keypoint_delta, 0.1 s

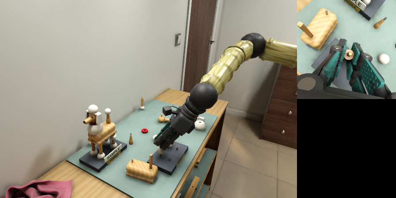R 58 449 600, -54 84 7, 13 0 99, 12. Camera 549, 1 42 91, 100 -2 0

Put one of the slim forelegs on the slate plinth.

R500503500501500511498500487
